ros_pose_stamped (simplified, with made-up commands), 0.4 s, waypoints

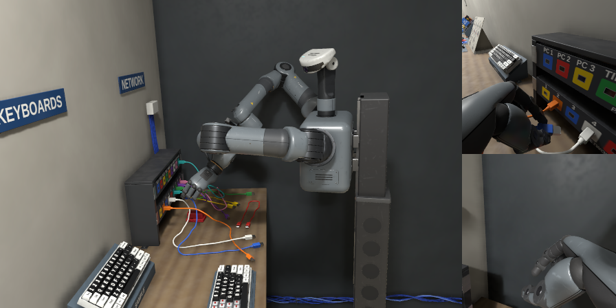R 511 -190 280, 67 -13 -73, 20 -91 35, 9, tips 26 28 124, 25 65 125, 6 44 75, -13 40 67. L 561 119 134, 58 -8 -81, -12 -99 2, 0, tips 17 -34 125, 24 -58 124, 6 -43 75, -13 -40 67. Base. Camera -73 1486 674, 30 -92 -25, -95 -30 -5
right_pose: {position: {x: 0.5109, y: -0.1904, z: 0.2804}, orientation: {x: 0.915, y: 0.160, z: 0.346, w: 0.132}}
right_gripper: {position: 0.0094}
right_thumb: {thumb_x: 0.0256, thumb_y: 0.0283, thumb_z: 0.1241}
right_index: {index_x: 0.0251, index_y: 0.0645, index_z: 0.1247}
right_middle: {middle_x: 0.0056, middle_y: 0.0439, middle_z: 0.0749}
right_ring: {ring_x: -0.0131, ring_y: 0.0404, ring_z: 0.0670}
left_pose: {position: {x: 0.5613, y: 0.1190, z: 0.1344}, orientation: {x: 0.950, y: -0.053, z: 0.307, w: 0.026}}
left_gripper: {position: 0.0003}
left_thumb: {thumb_x: 0.0172, thumb_y: -0.0337, thumb_z: 0.1247}
left_index: {index_x: 0.0245, index_y: -0.0577, index_z: 0.1242}
left_middle: {middle_x: 0.0056, middle_y: -0.0435, middle_z: 0.0746}
left_ring: {ring_x: -0.0131, ring_y: -0.0403, ring_z: 0.0668}
base: {forward: 0.0000, left: 0.0000, turn_left: 0.000}

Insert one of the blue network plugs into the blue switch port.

right_pose: {position: {x: 0.5110, y: -0.1902, z: 0.2801}, orientation: {x: 0.915, y: 0.160, z: 0.346, w: 0.132}}
right_gripper: {position: 0.0093}
right_thumb: {thumb_x: 0.0255, thumb_y: 0.0285, thumb_z: 0.1241}
right_index: {index_x: 0.0247, index_y: 0.0645, index_z: 0.1247}
right_middle: {middle_x: 0.0056, middle_y: 0.0442, middle_z: 0.0751}
right_ring: {ring_x: -0.0130, ring_y: 0.0406, ring_z: 0.0670}
left_pose: {position: {x: 0.5847, y: 0.1237, z: 0.1128}, orientation: {x: 0.944, y: 0.106, z: 0.311, w: -0.033}}
left_gripper: {position: 0.0000}
left_thumb: {thumb_x: 0.0224, thumb_y: -0.0602, thumb_z: 0.1146}
left_index: {index_x: 0.0233, index_y: -0.0383, index_z: 0.1155}
left_middle: {middle_x: 0.0056, middle_y: -0.0434, middle_z: 0.0746}
left_ring: {ring_x: -0.0130, ring_y: -0.0404, ring_z: 0.0667}
